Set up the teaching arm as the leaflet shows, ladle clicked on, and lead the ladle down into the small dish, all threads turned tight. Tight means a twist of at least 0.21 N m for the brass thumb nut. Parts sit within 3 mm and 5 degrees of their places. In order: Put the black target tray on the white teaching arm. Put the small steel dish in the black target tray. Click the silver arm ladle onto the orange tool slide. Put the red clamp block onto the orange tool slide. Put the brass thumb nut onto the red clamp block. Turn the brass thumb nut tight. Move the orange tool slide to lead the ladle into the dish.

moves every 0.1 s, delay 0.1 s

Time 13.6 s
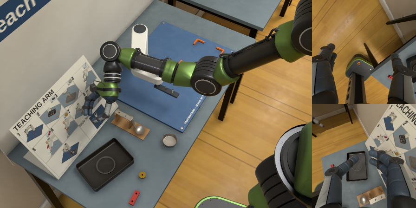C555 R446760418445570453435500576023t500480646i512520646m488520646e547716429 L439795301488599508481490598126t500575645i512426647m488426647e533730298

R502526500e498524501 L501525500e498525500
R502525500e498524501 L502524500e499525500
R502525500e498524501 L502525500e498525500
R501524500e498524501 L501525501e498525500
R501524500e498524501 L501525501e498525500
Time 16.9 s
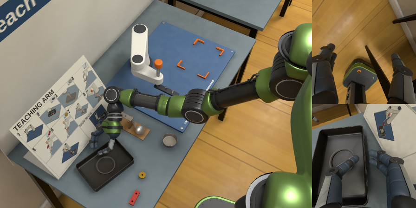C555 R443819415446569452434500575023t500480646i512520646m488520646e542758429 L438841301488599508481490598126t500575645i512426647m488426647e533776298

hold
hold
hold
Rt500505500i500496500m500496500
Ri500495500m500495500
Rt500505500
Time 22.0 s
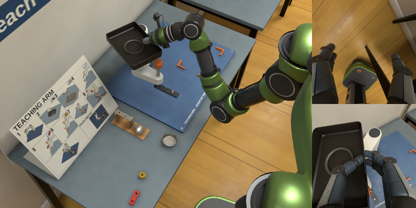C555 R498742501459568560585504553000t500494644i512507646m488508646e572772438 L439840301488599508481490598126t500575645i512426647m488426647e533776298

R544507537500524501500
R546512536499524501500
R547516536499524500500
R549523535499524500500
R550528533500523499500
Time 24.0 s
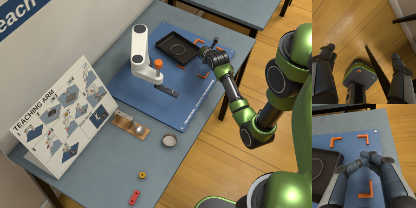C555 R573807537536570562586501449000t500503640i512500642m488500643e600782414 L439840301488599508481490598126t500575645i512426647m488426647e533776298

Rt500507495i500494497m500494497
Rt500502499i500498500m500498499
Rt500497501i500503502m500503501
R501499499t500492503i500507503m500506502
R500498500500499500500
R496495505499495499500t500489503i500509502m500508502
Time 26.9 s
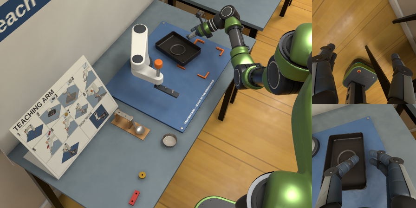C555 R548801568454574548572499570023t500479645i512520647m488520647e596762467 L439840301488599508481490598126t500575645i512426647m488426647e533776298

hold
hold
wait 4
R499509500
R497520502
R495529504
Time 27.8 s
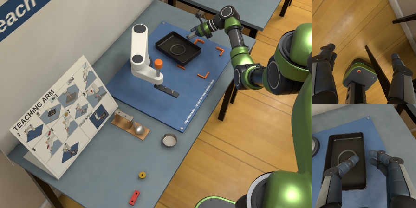C555 R548802568454574548572499570023t500479645i512520647m488520647e595762467 L439840301488599508481490598126t500575645i512426647m488426647e533776298

R495532504499500500500
R496529504
R498523503
R499513501
R500505500
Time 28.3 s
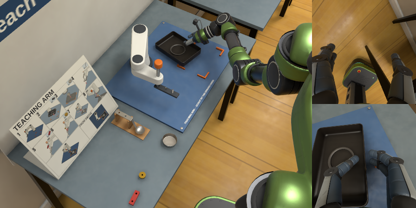C555 R545815570454575548571500570023t500479645i512520647m488520647e594759471 L439840301488599508481490598126t500575645i512426647m488426647e533776298

hold
hold
hold
Rt500504501i500495500m500495500
hold
Rt500504500i500495500m500495500
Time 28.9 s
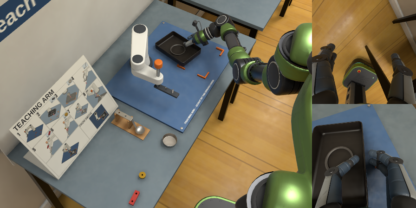C555 R545816570454575548572500570019t500481646i512517647m488517647e594758471 L439840301488599508481490598126t500575645i512426647m488426647e533776298

Rt500506500i500495500m500495500
Rt500506500i500495500m500495500
Rt500505500i500495500m500495500
Rt500506500i500495500m500495500
Rt500506500i500495500m500495500
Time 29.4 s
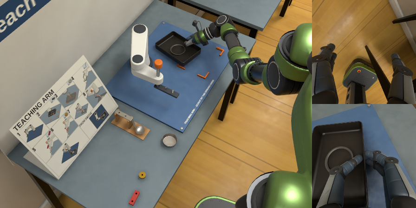C555 R545816570454575548572500570004t500489646i512510647m488510647e594758471 L439840301488599508481490598126t500575645i512426647m488426647e533776298

Rt500505500i500494500m500494500
Rt500512493i500490495m500490495
Rt500523485i500481489m500481489
Rt500531477i500474484m500474484
Ri500475485m500475485
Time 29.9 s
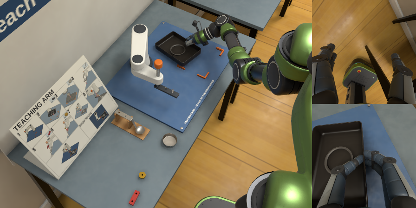C555 R545816570454575548572500570000t500493645i512507646m488507646e594758471 L439840301488599508481490598126t500575645i512426647m488426647e533776298

Rt500530479
hold
hold
R500486498
R501476498
R502471497501505502500
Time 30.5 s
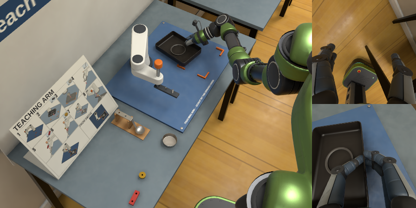C555 R545815570454575548572500570000t500493644i512506646m488507646e594758471 L439840301488599508481490598126t500575645i512426647m488426647e533776298

R504475495502510504500
R506484492503516506500
R507492489503519506500
R508497486502521505500
R509499483502522504500
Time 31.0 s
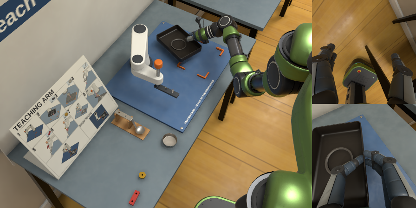C555 R547807568460571558584502555000t500493644i512506646m488507646e595766461 L439840301488599508481490598126t500575645i512426647m488426647e533776298

R510499482501523502500
R510499480501523501500
R512498480501522500500
R513498480501522500500
R514498480500522500500
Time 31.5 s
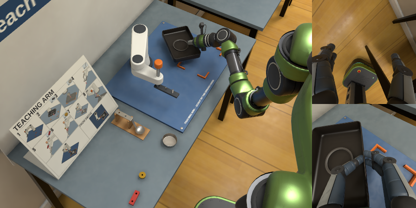C555 R552807560481570569597503524000t500493644i512506646m488507646e596776443 L439840301488599508481490598126t500575645i512426647m488426647e533776298

R515498480500523500500t500529481m500474485
R517498479500523500500
R518498479500522500500
R520499478500522500500
R521500476501522501500
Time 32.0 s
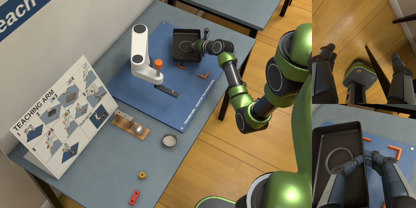C555 R560807552505570571600503490000t500493644i512506646m488507646e597780429 L439840301488599508481490598126t500575645i512426647m488426647e533776298

R522500474501523501500
R523500473501522501500
R523502474500521500500
R522504476500519499500
R516508481500514499500
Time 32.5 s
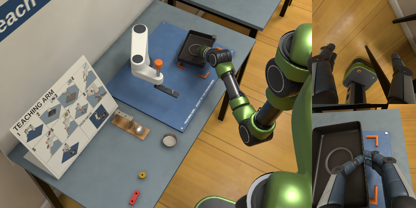C555 R570808541528570566591503459000t500493644i512506646m488507646e599782417 L439840301488599508481490598126t500575645i512426647m488426647e533776298

R511511488500509499500
R506509494
R503505498500502499500
hold
hold
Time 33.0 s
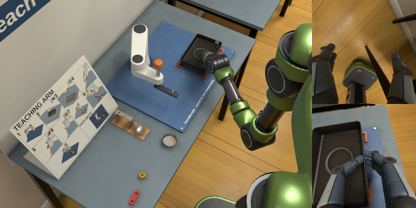C555 R574811537536569563586501449000t500493644i512506646m488507646e600782413 L439840301488599508481490598126t500575645i512426647m488426647e533776298

hold
R501499499
Rm500473484
hold
hold
R501499500501500501500
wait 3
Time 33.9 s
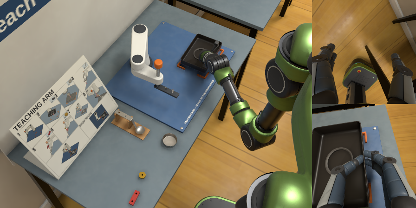C555 R574811537536569563586502449000t500493644i512506646m488507646e600782413 L439840301488599508481490598126t500575645i512426647m488426647e533776298

hold
hold
hold
R501500500
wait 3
R501505499499502502500
R501510499499504502500
R502514499499504502500
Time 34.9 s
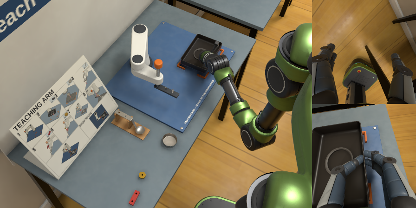C555 R574812537536570562585502448000t500493644i512506646m488507646e600782413 L439840301488599508481490598126t500575645i512426647m488426647e533776298

R502514499499503502500
R501513499
R501511499
hold
R501503499
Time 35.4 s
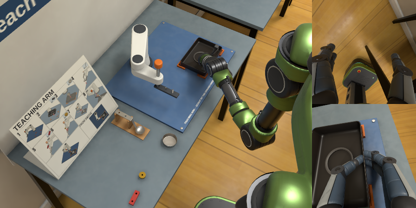C555 R574818537537571560584503445000t500493644i512506646m488507646e600782413 L439840301488599508481490598126t500575645i512426647m488426647e533776298

hold
hold
R501501499500500500500t500515492i500487494m500485493
Rt500501500i500499500m500499500
Rt500499500i500501500m500501500
Rt500498500i500503500m500503500
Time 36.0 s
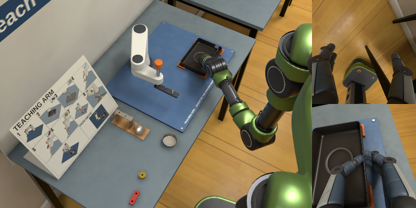C555 R574818536537571560584503445000t500491645i512507646m488508647e600782413 L439840301488599508481490598126t500575645i512426647m488426647e533776298

Rt500497499i500504499m500503499
Rt500492500i500509500m500508500
Rt500491500m500508500
Rt500494501i500506501m500507501
Rm500505501
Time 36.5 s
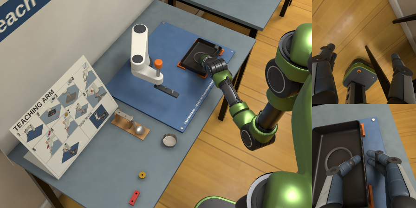C555 R574819536537571560584503445016t500483645i512516646m488515646e600782413 L439840301488599508481490598126t500575645i512426647m488426647e533776298

Ri500502500m500504500
Ri500501500m500503500
hold
Rm500502501
Rm500501501
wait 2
R501488500t500491500i500509500m500510500
R499476499t500483500i500517500m500521499
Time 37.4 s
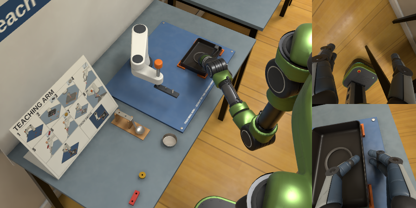C555 R574819536537571560584503445021t500481645i512518646m488520647e600782413 L439840301488599508481490598126t500575645i512426647m488426647e533776298

R490463493503499499500t500476500i500524500m500525499
R479457484506498499500t500477500i500524500m500522500
R469455476509496499500m500513500
R464455472511495501500
R462455471513494504500m500501500
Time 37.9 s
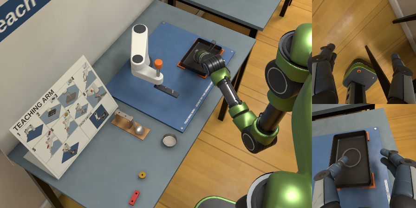C555 R567802531536566566585506448079t500452646i512547647m488548647e601782410 L439840301488599508481490598126t500575645i512426647m488426647e533776298

R461456471513494507500
R461456471513493510500t500499500
R461456472512492511500
R460457471511491513500
R460458470510490514500
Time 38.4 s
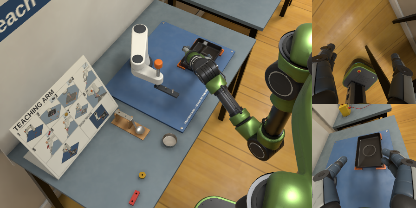C555 R549783518521555581588526460081t500450646i512549647m488549647e606782404 L439840301488599508481490598126t500575645i512426647m488426647e533776298

R461460468509488515500
R461461467508487515500
R461462465507485516500
R462465462506484515500
R463469459505483514500
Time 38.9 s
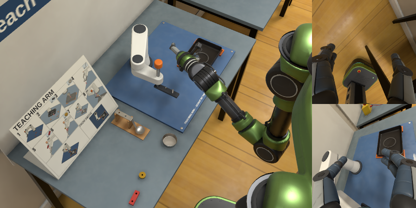C555 R531765504493547588585549481082t500450646i512549647m488549647e611781401 L439840301488599508481490598126t500575645i512426647m488426647e533776298

R464473455504482513500
R466479451503481510500
R468486447503480507500
R473498444503479502500
R478509442503479497500
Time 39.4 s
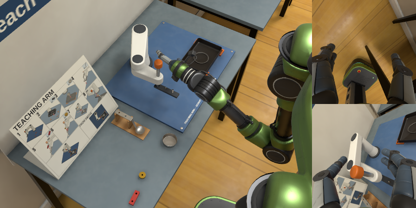C555 R515755483463539584578562506082t500450646i512549647m488549647e618780400 L439840301488599508481490598126t500575645i512426647m488426647e533776298

R485521442503480491500
R491530444504481486500
R498539448505481482500
R503545451505482479500
R508549455506482477500
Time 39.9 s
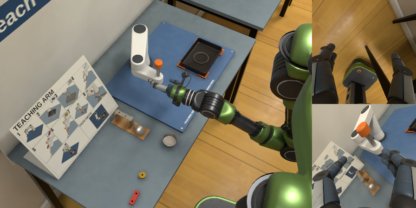C555 R509766459447542573582547533082t500450646i512549647m488549647e631777400 L439840301488599508481490598126t500575645i512426647m488426647e533776298

R512550457506481475500
R515551459507480475500
R517551460507479475500
R519552462506478476500
R520550463505477477500
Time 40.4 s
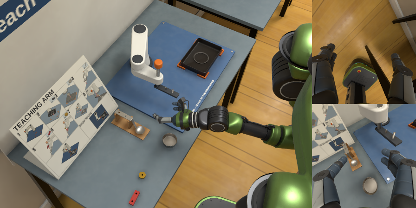C555 R515788440445554563580512559082t500450646i512549647m488549647e643772402 L439840301488599508481490598126t500575645i512426647m488426647e533776298

R519548466504478480500
R517544470503480483500
R511536480501485488500
R506528489500491492500
R502517496499495496500
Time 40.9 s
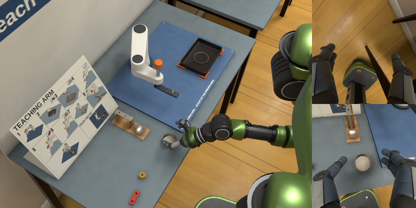C555 R521808427444565551559490580082t500450646i512549647m488549647e649769404 L439840301488599508481490598126t500575645i512426647m488426647e532776298

hold
hold
hold
hold
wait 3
R499506502
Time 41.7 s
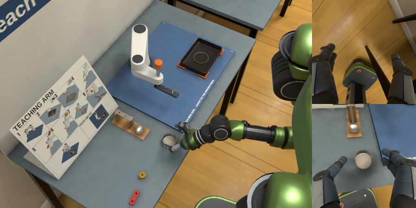C555 R521811427444567548557489582082t500450646i512549647m488549647e648769403 L439841301488599508481490598126t500575645i512426647m488426647e532776298

R497513503
R496520505500501501500
R495522506
R496520505
R497515504500500500500
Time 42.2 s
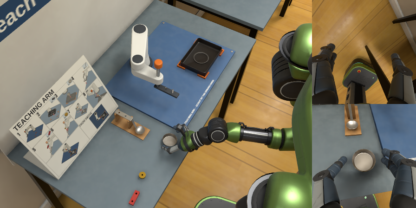C555 R519818428444567549558489581082t500450646i512549647m488549647e646770402 L439841301488599508481490598126t500575645i512426647m488426647e532776298

R499509502
hold
hold
hold
Rt500504500i500496500m500496500
Rt500511500i500488500m500488500
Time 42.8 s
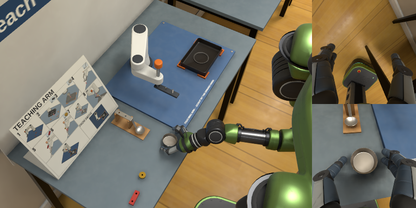C555 R519821429444567549557489581081t500450646i512549647m488549647e645771402 L439840301488599508481490598126t500575645i512426647m488426647e533776298

Rt500511500i500488500m500488500
Rt500511500i500489500m500490500
Rt500509498i500493499m500493499
Rt500521495i500484497m500484497
Rt500530491i500478495m500475494
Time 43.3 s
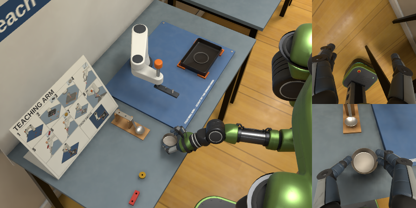C555 R519821429444567549557489581055t500464645i512534646m488538647e645771402 L439840301488599508481490598126t500575645i512426647m488426647e533776298

Rt500522494i500486497m500477495
Rt500516496i500494499m500477496
Rt500507499i500505502m500480497
Rt500504500i500508502m500483498
Rt500502501i500509503m500485499
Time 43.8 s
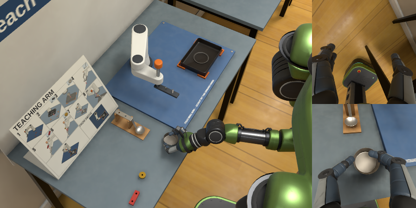C555 R519821429444567549557489581045t500468644i512520644m488541647e645771402 L439840301488599508481490598126t500575645i512426647m488426647e533776298

R500498500t500501500i500508502m500488499
R498489501t500501500i500506501m500490499
R494477502i500505501m500492500
R483465506501500500500t500502500
R472458510t500504500i500501500m500491499
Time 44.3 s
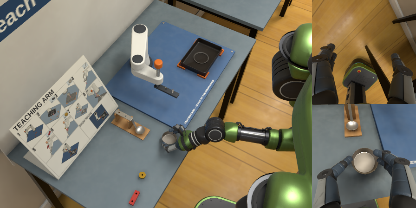C555 R517816429444567549557489581053t500464645i512530646m488538647e644772402 L439840301488599508481490598126t500575645i512426647m488426647e533776298

R463454515501501499500t500506499i500499499m500490498
R460453519501502499500t500507499i500498499
R460452522501503499500
R463451524500504500500m500491499
R466449526500504501500
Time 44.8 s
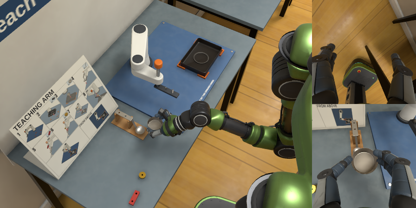C555 R501797437446567551559487580052t500464645i512529646m488538647e626779404 L438841301488599508481490598126t500575645i512426647m488426647e532776298

R468448528500504501500
R471448531499504501500
R474447533499504501500
R479448536499504501500
R483448539499504501500
